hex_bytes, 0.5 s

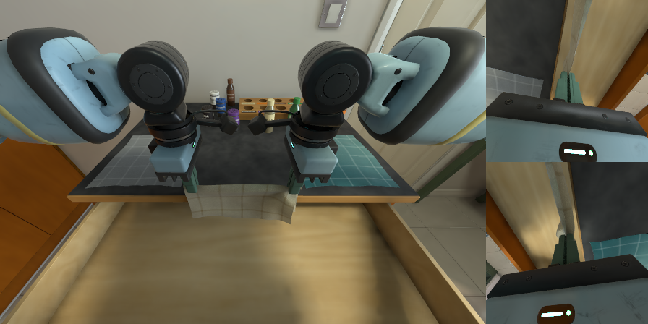R 106 264 217, 0 100 -1, 0 1 100, 2. L -107 264 220, -1 100 -1, 0 -1 -100, 2. Base. Head 0 42. Camera 1187, 0 67 74, 100 0 0

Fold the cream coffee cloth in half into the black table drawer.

80577CA5B800800800FF6800881A59800800800FE6800800800800800
